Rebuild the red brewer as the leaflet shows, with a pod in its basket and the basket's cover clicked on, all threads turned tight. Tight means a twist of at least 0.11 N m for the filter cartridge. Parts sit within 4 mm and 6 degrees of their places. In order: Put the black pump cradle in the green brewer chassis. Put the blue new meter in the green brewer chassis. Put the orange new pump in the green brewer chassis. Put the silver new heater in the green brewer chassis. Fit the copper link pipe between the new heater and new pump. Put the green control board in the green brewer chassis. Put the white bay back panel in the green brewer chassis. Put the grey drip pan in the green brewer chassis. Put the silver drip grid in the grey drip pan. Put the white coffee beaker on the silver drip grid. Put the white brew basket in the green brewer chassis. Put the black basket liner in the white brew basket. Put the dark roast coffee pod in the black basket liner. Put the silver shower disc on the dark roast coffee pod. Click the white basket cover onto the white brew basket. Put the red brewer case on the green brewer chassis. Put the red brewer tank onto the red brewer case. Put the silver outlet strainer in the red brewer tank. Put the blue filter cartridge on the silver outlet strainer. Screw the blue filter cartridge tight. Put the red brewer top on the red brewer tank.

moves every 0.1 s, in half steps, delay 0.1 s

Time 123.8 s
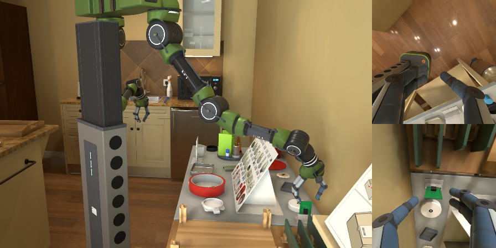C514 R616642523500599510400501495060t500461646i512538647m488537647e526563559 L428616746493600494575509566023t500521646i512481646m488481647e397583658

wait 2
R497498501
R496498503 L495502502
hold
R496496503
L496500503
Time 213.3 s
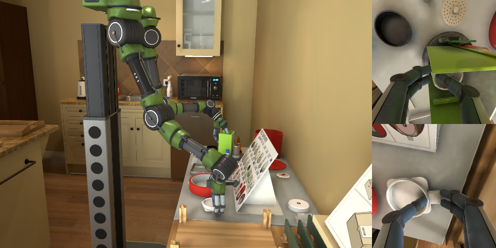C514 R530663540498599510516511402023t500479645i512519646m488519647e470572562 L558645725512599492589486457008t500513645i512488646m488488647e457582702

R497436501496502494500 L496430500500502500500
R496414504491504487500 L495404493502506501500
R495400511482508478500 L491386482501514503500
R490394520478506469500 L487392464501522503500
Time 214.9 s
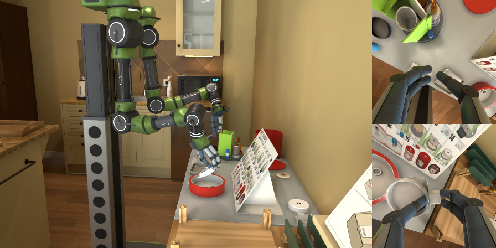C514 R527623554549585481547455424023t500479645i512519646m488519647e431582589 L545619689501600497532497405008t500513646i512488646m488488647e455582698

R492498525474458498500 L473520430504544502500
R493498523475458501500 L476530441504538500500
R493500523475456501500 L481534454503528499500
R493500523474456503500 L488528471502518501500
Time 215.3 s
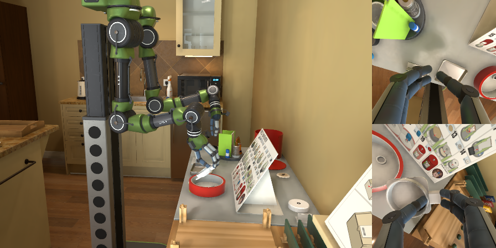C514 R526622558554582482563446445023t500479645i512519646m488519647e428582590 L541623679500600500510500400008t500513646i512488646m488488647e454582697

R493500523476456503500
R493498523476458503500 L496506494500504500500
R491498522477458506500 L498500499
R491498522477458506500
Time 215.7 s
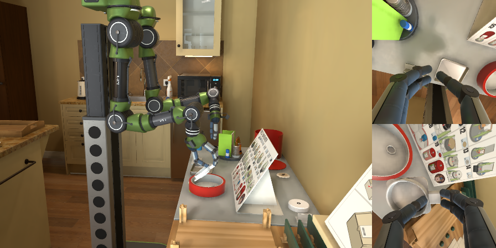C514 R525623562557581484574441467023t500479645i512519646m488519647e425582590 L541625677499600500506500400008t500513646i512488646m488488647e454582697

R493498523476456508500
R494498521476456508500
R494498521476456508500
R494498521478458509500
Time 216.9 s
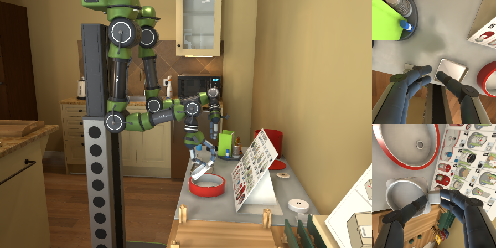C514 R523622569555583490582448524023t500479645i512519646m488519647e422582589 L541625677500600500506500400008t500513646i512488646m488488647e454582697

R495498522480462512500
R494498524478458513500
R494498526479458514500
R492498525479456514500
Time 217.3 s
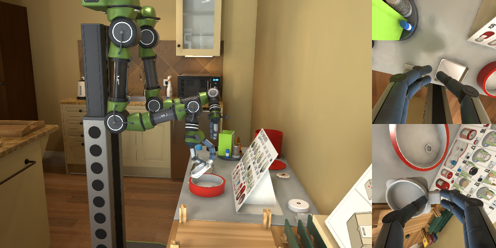C514 R523622573551586493577459549023t500479645i512519646m488519647e423582587 L541625677500600500506500400008t500513646i512488646m488488647e454582697

R491498527478458516500
R493498528478458516500
R494498530480458517500
R494498530482458518500
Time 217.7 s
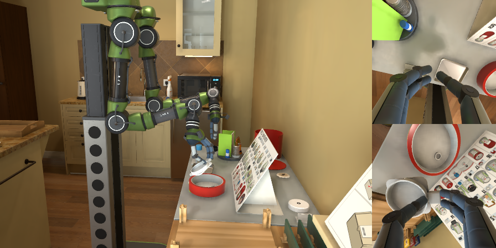C514 R522622578544589494565472571023t500479645i512519646m488519647e423582586 L541625677500600500506500400008t500513646i512488646m488488647e454582697

R491498531482458518500
R491498531482458518500
R493498532484458519500
R493498532484460519500
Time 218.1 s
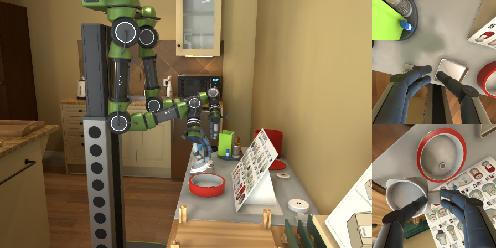C514 R520622583536593495548487587023t500479645i512519646m488519647e425582585 L541625677500600500506500400008t500513646i512488646m488488647e454582697

R492498534486462520500
R492498534486464518500
R492498534488464519500
R492498534489464517500
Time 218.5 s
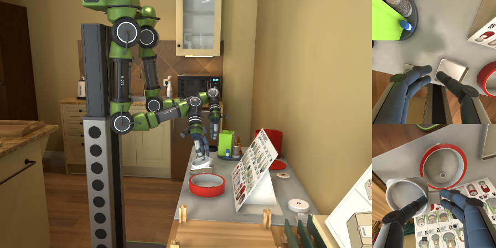C514 R519622588528596494531497595023t500479645i512519646m488519647e427582585 L541625677500600500506500400008t500513646i512488646m488488647e454582697

R492498534489466517500
R492498534489468517500t500512497i500490497
R492498534491468518500
R493498532493468519500
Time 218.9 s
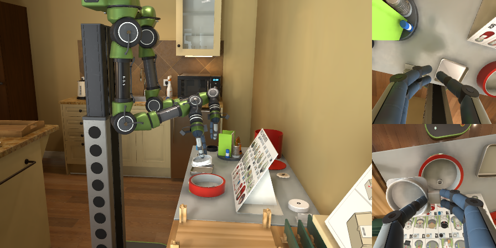C514 R518622594518598492509506599023t500479645i512519646m488519647e430582585 L541625677500600500506500400008t500513646i512488646m488488647e454582697

R493500532494470517500
R493498532494470517500
R492498534494470517500
R492498534495470518500
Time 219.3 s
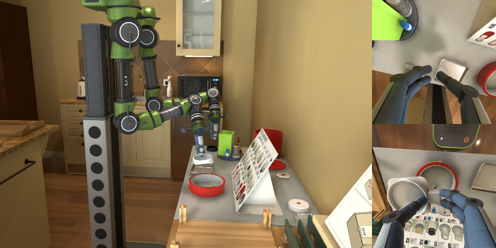C514 R517622599511599491493510599023t500479646i512519646m488519647e432582586 L541625677500600500506500400008t500513646i512488646m488488647e454582697

R492500534496468516500
R492498534498466513500
R492498534498460508500
R490498533499456502500
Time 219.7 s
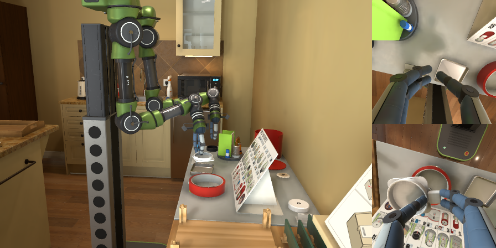C514 R516622606503599490471510595023t500479646i512519646m488519647e434582587 L541625677500600500506500400008t500513646i512488646m488488647e454582697

R489498530500454500500
R490498529500456500500
R491500522500466500500
R494500517500476500500
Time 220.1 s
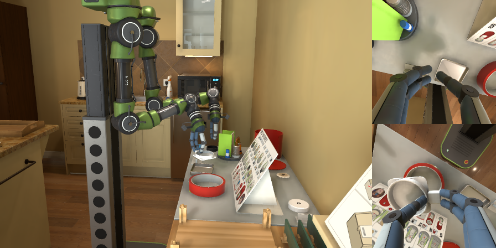C514 R515622610505599491450511586023t500479646i512519646m488519647e431582585 L540625677500600500506500400008t500513646i512488646m488488647e454582697

R495500509501486498500
hold
R497498501
hold
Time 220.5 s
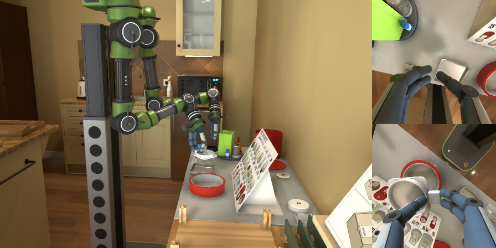C514 R514622612506599491443511581023t500479646i512519646m488519647e430582584 L541625677500600500506500400008t500513646i512488646m488488647e454582697

hold
B500500502
B501502510
B503504521
B505507532
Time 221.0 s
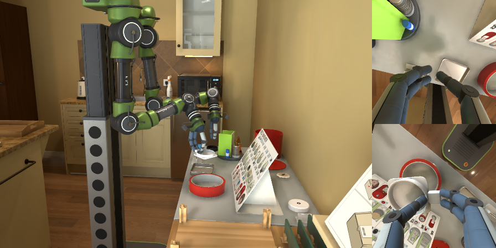C514 R515622614507599492441510580023t500479646i512519646m488519647e431582584 L540625679500600500508500400008t500513646i512488646m488488647e454582697

B506509542
B507511551
B508512559
B509514567
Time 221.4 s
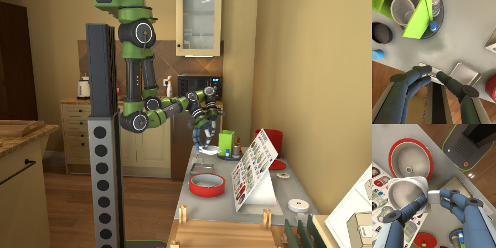C514 R522622630507599493431510572023t500479646i512519646m488519647e440582589 L538625699500600500521500402008t500513646i512488646m488488647e450582704

B510515573
B510516577
B511516579
B511517581
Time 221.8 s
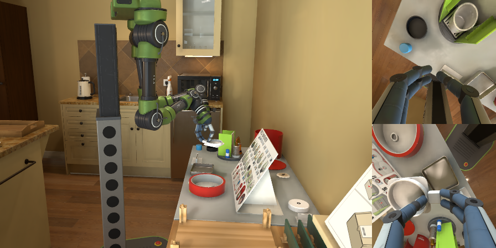C514 R527622659509599494417510555023t500479646i512519646m488519647e456582600 L528625729500600500542500409008t500513646i512488646m488488647e441582715

B511517581
B510517579
B510516575
B509515570
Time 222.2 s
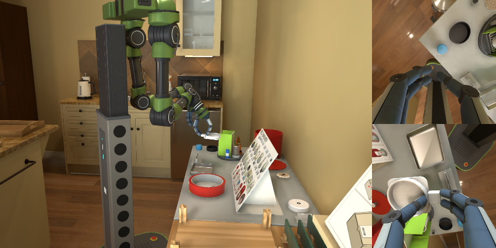C514 R524622694510599497406511532023t500479646i512519646m488519647e473582621 L507625762500600500564500423008t500513646i512488646m488488647e426582727

B509513564
B508511556
R499500497500500500500 B507509548
B505508538
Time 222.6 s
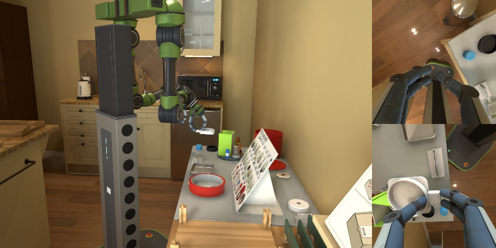C514 R518622716511599498402511515023t500479646i512519646m488519647e480582635 L489625780500600500576500435008t500513646i512488646m488488647e415582731

B504506527
R500498496 B502503516
hold
hold
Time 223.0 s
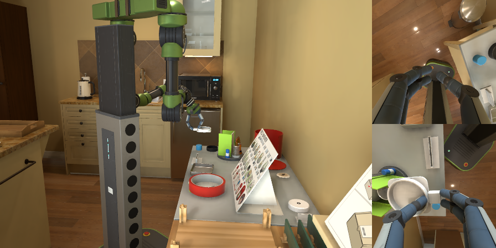C514 R515622723511599499401511510023t500479646i512519646m488519647e482582640 L483625785500600500580500439008t500513646i512488646m488488647e412582732

hold
hold
hold
hold
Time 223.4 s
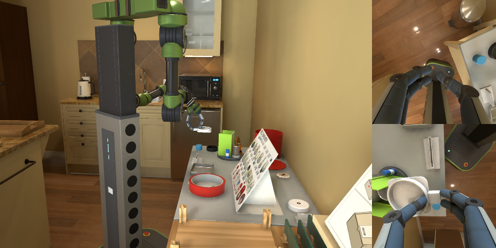C514 R516622722510599499401510510023t500479646i512519646m488519647e481582640 L483625784500600500579500439008t500513646i512488646m488488647e412582732

hold
hold
hold
R499500497 L499500497
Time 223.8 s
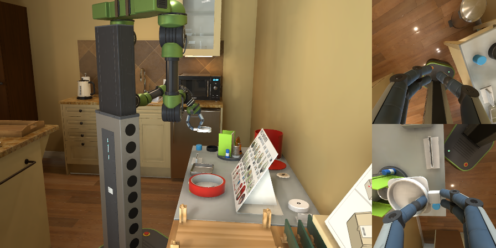C514 R515622722511599499401511510023t500479646i512519646m488519647e481582640 L483625785500600500579500439008t500513646i512488646m488488647e412582732

R499512497e499514502 L499512497e502514501
R498530499e499530502 L498530499e502530501
R498546499e500546500 L498546499e500546500
R498554499e500552500 L498554499e500552500
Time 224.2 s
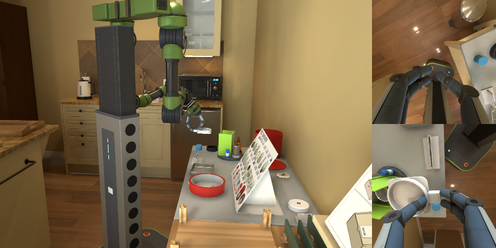C514 R515627722510599499401511510023t500479646i512519646m488519647e481586640 L483629785500600500579500439008t500513646i512488646m488488647e412586732

R501550498e500554500 L499552497e502554501
R499538497e499544502 L499538497e502544501
R499520497t500513495m500490497
hold
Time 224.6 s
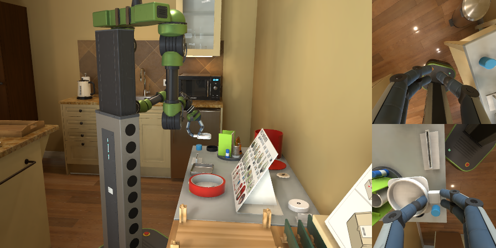C514 R516633722510599499401511510023t500479646i512519646m488519647e481592640 L483636784500600500579500439008t500513646i512488646m488488647e412592732

hold
hold
R508486506500504500500
R520470517500510500500
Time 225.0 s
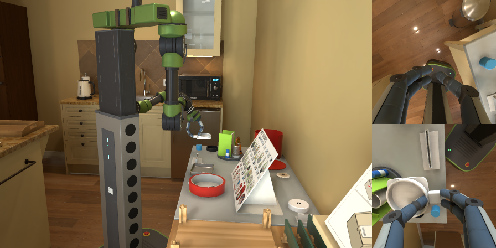C514 R516634722510599499401511510023t500479645i512519646m488520647e481594640 L483636784500600500579500439008t500513646i512488646m488488647e412594732

R541444534500522500500
R558430550500530500500 L500500500
R566444556500534500500
R564476555500534500500
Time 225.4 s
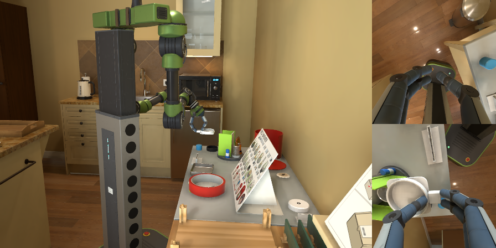C514 R522625728510599498403510522023t500479645i512519646m488520647e483594649 L483637784500600500579500439008t500513646i512488646m488488647e412594732

R549522541500526500500
R530556524
R513562509501506498500
R504550500
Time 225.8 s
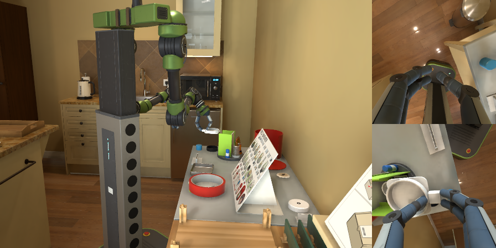C514 R531631735509600496407510535023t500479645i512519646m488520647e486592661 L483637785500600500579500439008t500513646i512488646m488488647e412594732

R501528498501502498500
R499514497
hold
hold
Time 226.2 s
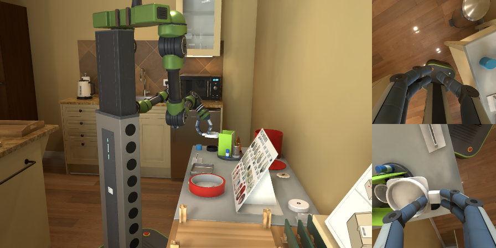C514 R531634735510599496407510536023t500479645i512519646m488520647e486593661 L483637785500600500579500439008t500513646i512488646m488488647e412594732

hold
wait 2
R501496498501500503500
R505496498504500506500
R511494496504500509500
